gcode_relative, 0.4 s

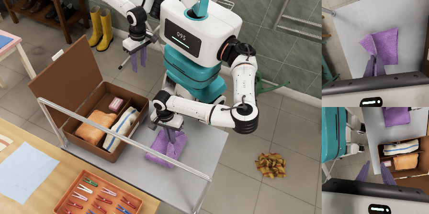R 298 -105 272, 0 0 -100, 100 3 0, 41. L 380 205 92, -8 21 -97, 33 -92 -23, 7. Base. Camera 829 547 1066, -44 -42 -79, -72 69 4

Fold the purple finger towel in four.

T2 G91 G1 X9.9 Y-28.7 Z-19.1 A7.5 B2.9 C0.3 S4.1
